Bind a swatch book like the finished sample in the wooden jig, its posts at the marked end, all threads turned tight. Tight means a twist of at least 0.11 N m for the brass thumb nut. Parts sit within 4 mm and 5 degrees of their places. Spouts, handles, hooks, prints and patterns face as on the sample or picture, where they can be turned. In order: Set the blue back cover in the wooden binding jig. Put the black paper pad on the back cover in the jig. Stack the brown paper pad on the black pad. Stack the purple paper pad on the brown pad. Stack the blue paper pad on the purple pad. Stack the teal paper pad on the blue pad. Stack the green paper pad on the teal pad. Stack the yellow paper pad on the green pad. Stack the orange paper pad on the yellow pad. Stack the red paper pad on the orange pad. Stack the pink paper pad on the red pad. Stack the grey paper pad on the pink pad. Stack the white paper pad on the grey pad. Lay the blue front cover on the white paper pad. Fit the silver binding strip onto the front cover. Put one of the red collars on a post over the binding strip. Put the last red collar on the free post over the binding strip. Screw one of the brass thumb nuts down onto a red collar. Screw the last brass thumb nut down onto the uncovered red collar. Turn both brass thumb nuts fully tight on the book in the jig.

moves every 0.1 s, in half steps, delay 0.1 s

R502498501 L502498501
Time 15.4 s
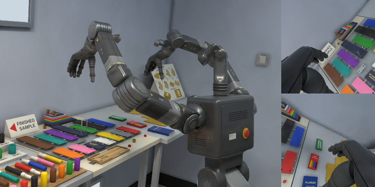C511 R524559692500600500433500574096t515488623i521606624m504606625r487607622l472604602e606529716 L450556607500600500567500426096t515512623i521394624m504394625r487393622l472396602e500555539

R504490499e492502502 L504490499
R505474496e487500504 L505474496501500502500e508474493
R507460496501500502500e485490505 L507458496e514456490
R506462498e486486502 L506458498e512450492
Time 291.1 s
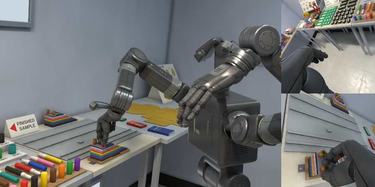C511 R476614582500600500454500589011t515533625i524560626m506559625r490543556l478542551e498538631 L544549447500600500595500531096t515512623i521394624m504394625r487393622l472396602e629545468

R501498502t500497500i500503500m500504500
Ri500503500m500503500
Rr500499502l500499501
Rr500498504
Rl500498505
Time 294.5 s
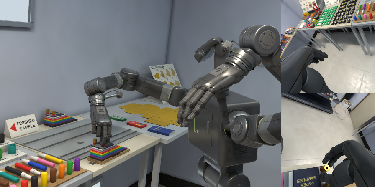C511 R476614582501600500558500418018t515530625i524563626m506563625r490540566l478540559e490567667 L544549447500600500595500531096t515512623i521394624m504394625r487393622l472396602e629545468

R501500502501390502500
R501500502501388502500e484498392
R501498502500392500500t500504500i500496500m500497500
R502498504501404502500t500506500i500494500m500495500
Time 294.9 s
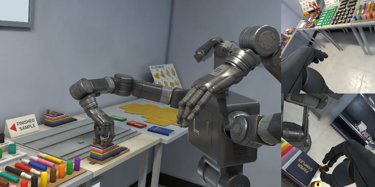C511 R475614582501600499598499482018t515530625i524563626m506563625r490540566l478540559e487568647 L544549447500600500595500531096t515512623i521394624m504394625r487393622l472396602e629545468

R502500504501420502500i500494500e501486430
R500498504501440502500t499500499i500494499m500495500
R499498503501462502500i500498499m500495500
R501498502501492502500t500505499i499497499m500499500
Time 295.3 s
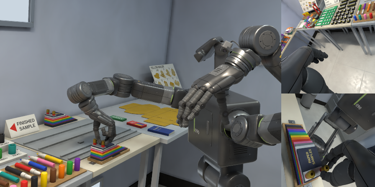C511 R476614582501600500595499532010t516533625i524558626m506558626r490540566l478540559e487566637 L544549447500600500595500531096t515512623i521394624m504394625r487393622l472396602e629545468

R499498503501522502500t501511498i499496499m500499499r500500498l501500499e499492507
R500498504501550502500t501515496i499494498m500498497r500500497l501500497
R500500504501570502500t501512496
R502500504500588500500t502511497m500495498r500500497e501502573
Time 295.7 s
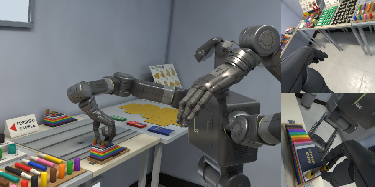C511 R475614582500600500599500513008t514535624i524557626m506559625r490540564l479540558e487566643 L544549447500600500595500531096t515512623i521394624m504394625r487393622l472396602e629545468

R502498504500602500500t503511497i498494498m500494498r500500497l500500498
R502498504500608500500t505511497l500500498e512496601
R502498504498610501500m499494497r500500497l500501498
R502498504498610501500r500500497l501501498e528482602
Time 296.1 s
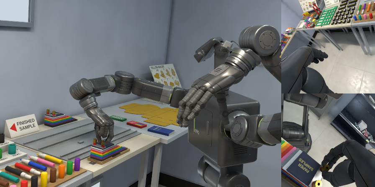C511 R475614582500600501584500445007t513536624i524557625m507559625r491540561l479540555e489565662 L544549447500600500595500531096t515512623i521394624m504394625r487393622l472396602e629545468

R502498504498608501500
R502498504498606501500m500495498r500501497l500501498e536458574
R501498502498604501500
R501498502497594499500
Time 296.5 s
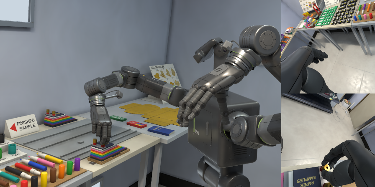C511 R476614582500600501523501403007t514536624i524557626m506558625r491540558l479541553e496557678 L544549447500600500595500531096t515512623i521394624m504394625r487393622l472396602e629545468

R503498501497582499500t505511497i498493498r499501499l500501498e529438514
R501498502500576500500
R501498502500574500500
R501498502500572500500r500502499e510462484
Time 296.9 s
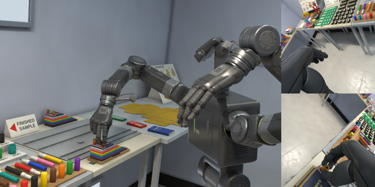C511 R476614582500600500467500406007t515536624i524558626m506558625r490541557l478542551e502544678 L544549447500600500595500531096t515512623i521394624m504394625r487393622l472396602e629545468

R501500502500572500500e493500486
R501500502500584500500e477526480
R501500502500596500500
R498498501500604500500
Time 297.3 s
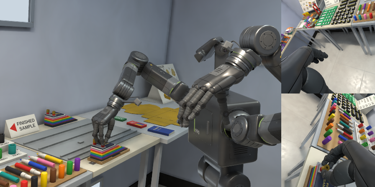C511 R476614582500600500423500437007t516536624i524558626m506558625r490543556l478542550e499545673 L544549448500600500595500531096t515512623i521394624m504394625r487393622l472396602e629545468

R498498501500606500500
R498498501500610500500
R501500502500610500500e492476388
R499500503501610502500
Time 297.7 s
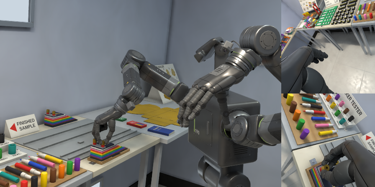C511 R476614582500600500400500506007t516536625i524558626m506558625r490543556l478542550e496540654 L544549447500600500595500531096t515512623i521394624m504394625r487393622l472396602e629545468

R499498503503610501500e502486396
R501498502502600499500e507490410
R501498502500586500500
R499498503500566500500
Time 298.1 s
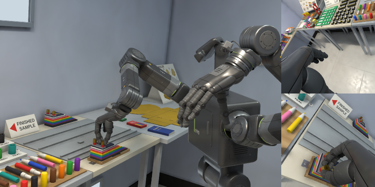C511 R476614582500600500429500570007t516536625i524558626m506558625r490543556l478542550e497539636 L544549447500600500595500531096t515512623i521394624m504394625r487393622l472396602e629545468

R500498504500546500500t502509497m500496498
R502498504500524500500t501504499i500497499m500499499
R502498504500510500500t500500499i500501500m500501500
Rt500499500i500502500
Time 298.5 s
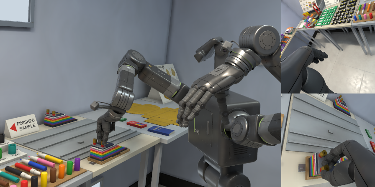C511 R476614582500600500451500587008t516535625i524557626m506558625r490543556l478542550e496540633 L544549447500600500595500531096t515512623i521394624m504394625r487393622l472396602e629545468

Rt500499500i499502500m500502500
Rt500498500i500502500m500503500
Rt500497500i500504500m500504500
Rm500502500
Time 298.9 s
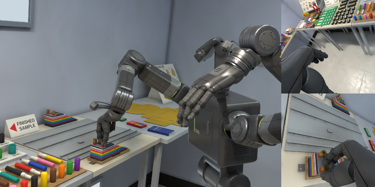C511 R476614582500600501452500588013t516532625i524560626m506560625r490543556l478542550e496540633 L544549447500600500595500531096t515512623i521394624m504394625r487393622l472396602e629545468

Ri500504500r500499502l500499501
Ri500501500r500497503l501498505
Rm500501501r500499505l500498504
Rt499500500r500499503l500498506
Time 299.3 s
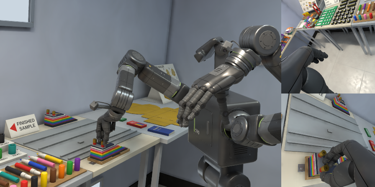C511 R476614582500600501452500588017t516530625i524564626m506562625r490541558l479541553e496540633 L544549447500600500595500531096t515512623i521394624m504394625r487393622l472396602e629545468

Rr500501505l500499504
Rr500499505l501499504
Rr500499505
hold
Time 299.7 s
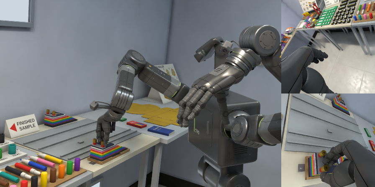C511 R476614582500600501452500588018t515530625i524563626m506563626r490541564l479539558e496540633 L544549447500600500595500531096t515512623i521394624m504394625r487393622l472396602e629545468

R501500502500494500500l500500501
R501500502500484500500
R501498502498466501500
R502496504498446501500
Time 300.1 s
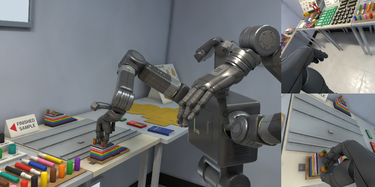C511 R476614582500600501445499584018t515530625i524563626m506563626r490540566l479539560e496540634 L544549447500600500595500531096t515512623i521394624m504394625r487393622l472396602e629545468

R502498504500426500500e503486547
R500498504500408500500
R500498504500396500500e504494585
R502498504498392501500
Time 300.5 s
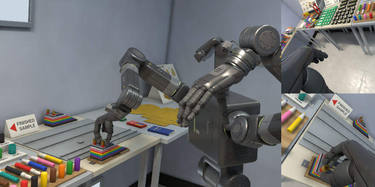C511 R476614582500600501410500543017t515530625i524563626m506562625r490540566l479539560e497538648 L544549447500600500595500531096t515512623i521394624m504394625r487393622l472396602e629545468

R501498502497390499500i500499499e506520606
R501500502499390498500m501502500
R499500503500392500500e512536601
R499500503500398500500
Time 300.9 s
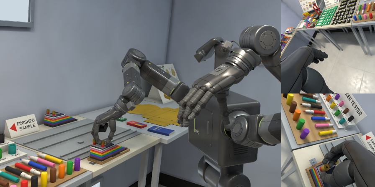C511 R476614582500600500405500468017t515530625i524562625m506563625r490540566l479539560e498543669 L544549448500600500595500531096t515512623i521394624m504394625r487393622l472396602e629545468

R499498503498406501500e513532567
R499498503497414499500m500499500
R499498503499420498500
R497500504499424498500
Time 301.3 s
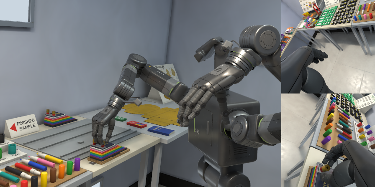C511 R476614582500600500444500417017t515530625i524562625m507563625r490540566l479539560e500550680 L544549447500600500595500531096t515512623i521394624m504394625r487393622l472396602e629545468

R497500504498422501500
R499500503498422501500
R499498503500418500500
R501498502500408500500
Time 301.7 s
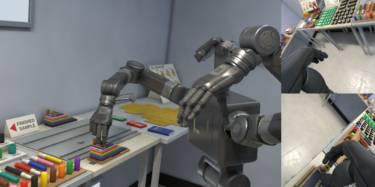C511 R476614582500600500493500400017t515530625i524562625m507562625r490540566l479539560e497560680 L544549447500600500595500531096t515512623i521394624m504394625r487393622l472396602e629545468

R500498500500398500500
R500500500498392501500e465532426
R500498500498388501500
R501498502500388500500
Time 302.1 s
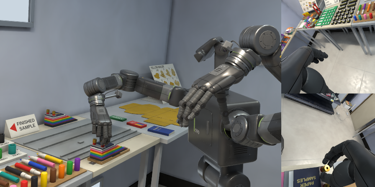C511 R475614582500600500559500420017t515530625i524562625m507562625r490540566l479539560e490567667 L544549447500600500595500531096t515512623i521394624m504394625r487393622l472396602e629545467

R501500502500388500500e476510393
R501500502500390500500
R501498502501392502500t500505499i500498500m500497500
R501498502501404502500t500506499i500496500m500495500e499490418
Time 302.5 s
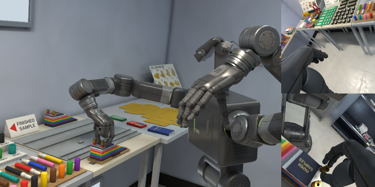C511 R476614582501600499599499484017t515530625i524562625m507562625r490540566l479539560e487570647 L544549447500600500595500531096t515512623i521394624m504394625r487393622l472396602e629545468

R500498504501418502500t500506500e502480432
R500498504503440501500t500500499i500496500m500495500
R500498504502462504500t500499500i500496500m499500500e506476471
R502498504502494504500i500496501
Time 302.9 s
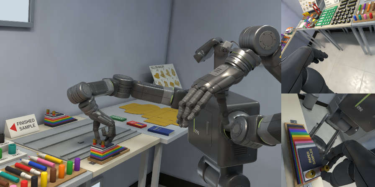C511 R476614582502600500594499535010t515533624i524558625m507558626r490540566l479539560e487566637 L544549447500600500595500531096t515512623i521394624m504394625r487393622l472396602e629545468

R500498504501522502500i500497500m500501500
R500500504500550500500t500504499i499499499m500497499r500500499
R499498503500572500500t501507498i499499498m500495498r500500497l500500498e498498550
R501498502500592500500t501505499m500496499l501500497
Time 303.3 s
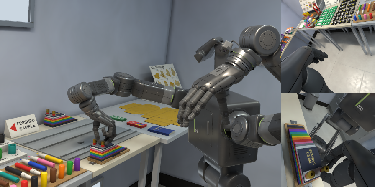C511 R476614582500600500599500515009t515533624i524556625m506558625r490540566l479539560e487565643 L544549447500600500595500531096t515512623i521394624m504394625r487393622l472396602e629545468

R502498504500602500500t501505499i499498499r500500497e507492590
R502498504498610501500t501506498i499497499m500496498r500500497l501501497
R502496504498610501500t501507498i499496499m500495498r500500497
R502498504498612501500t501508498r500500497l500500498e527480600
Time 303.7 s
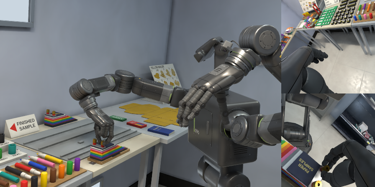C511 R476614582500600501584500447008t515534624i523557625m506557625r490540562l479539556e489564662 L544549447500600500595500531096t515512623i521394624m504394625r487393622l472396602e629545468

R500498504500610500500t501509498i499495499m500494498r500500497l500500498
R502498504500608500500t501509497l500500498
R502498504498606501500i499495498m499493497r500501497l500501498e538452559
R502498504498594501500l500501498
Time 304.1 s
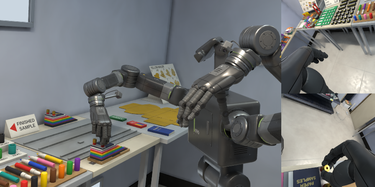C511 R476614582501600501524501403007t515534624i523556625m507557626r491540559l479540553e496557677 L544549447500600500595500531096t515512623i521394624m504394625r487393622l472396602e629545468

R502498504498582501500e534428514
R502498504499574503500
R502496504501570502500r499501499l500501499
R502498504500568500500e519444480
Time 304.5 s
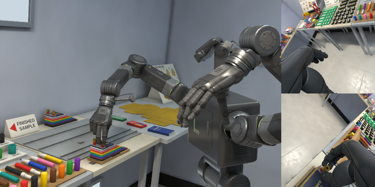C511 R476614582500600500468500405007t515535624i523556625m506557625r491541557l479541552e503542677 L544549447500600500595500531096t515512623i521394624m504394625r487393622l472396602e629545468

R502498504500568500500t500506499i500497499m500495498e503480483
R502498504500576500500r500502499e485514483
R501498502500588500500t500507498i499496499m500494497e476516465
R501498502501600502500t500508497i499495498
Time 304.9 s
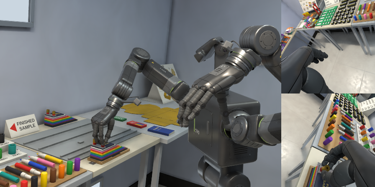C511 R476614582501600500426500433007t515535624i524557625m506557626r490542556l478542551e501541673 L544549447500600500595500531096t515512623i521394624m504394625r487393622l472396602e629545468

R501498502501606502500m500493497
R501498502500608500500e492466393
R501498502500612500500
R501496502500612500500i499496499
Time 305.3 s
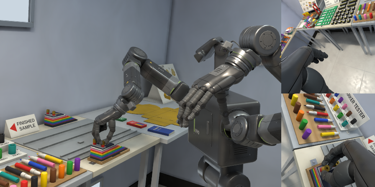C511 R476615582500600500400500499007t515534624i524556625m506557625r490543556l478542551e499536654 L544549447500600500595500531096t515512623i521394624m504394625r487393622l472396602e629545468

R501498502500612500500e499494394
R502498504500604500500
R504496503503594501500
R503498501502576499500
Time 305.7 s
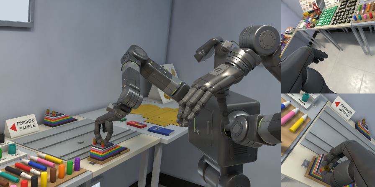C511 R476614582500600500426500568007t515534624i524556625m506556625r490543556l478542551e498536636 L544549447500600500595500531096t515512623i521394624m504394625r487393622l472396602e629545468

R501498502500554500500t500506499i499498500m500496498
R502496504498534501500t500503500i500499500m500498499
Rt500501500i500500499m500499500
R501498502500504500500t500500499i500501500m500501500
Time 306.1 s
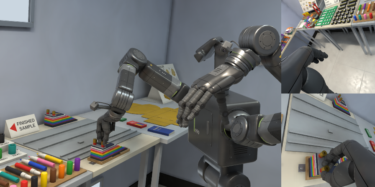C511 R476614582499600500454500589008t515533624i524556625m506557625r490543556l478542551e498538632 L544549447500600500595500531096t515512623i521394624m504394625r487393622l472396602e629545468

R501498502t500499500i500502500m500501500
Rt500498499i500502500m500502499
Rt500498500i500502500
Rm500502500
Rt500501500i500501500m500501500
